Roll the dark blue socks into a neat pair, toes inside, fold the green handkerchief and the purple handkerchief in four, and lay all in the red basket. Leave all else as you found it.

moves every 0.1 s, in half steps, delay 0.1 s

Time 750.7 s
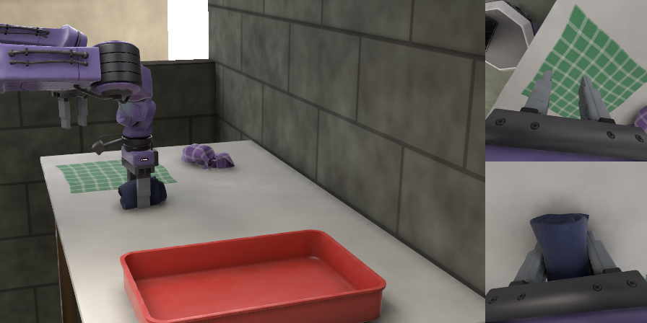C516 R439638644500600500454500589046e441548568 L388606707500600500568500573041e306547726

R498500499502500501493
R500500500
R500500500500500500493
hold
R500502500500500500493
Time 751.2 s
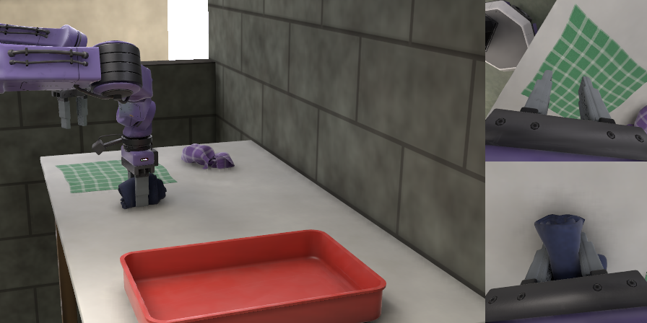C516 R438638644500600500454500589034e442548568 L388606707500600500568500573041e306547726

hold
R500502500500500500493
hold
R500502500500500500493
hold
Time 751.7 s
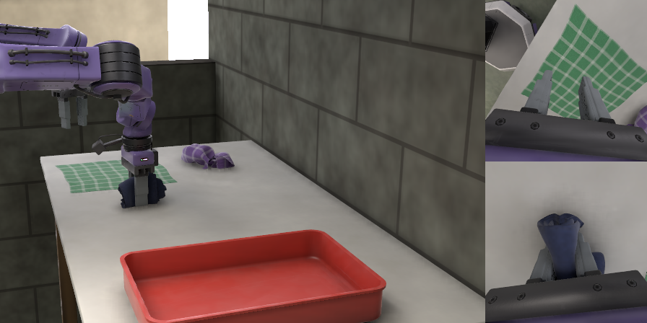C516 R438638644500600500454500589023e441548568 L388606707500600500568500573041e306547726

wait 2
R500500500500500500493
R500492500
R500472500e503488492
R501446498e508472486
R502416494e507454476
R509396484e508438471
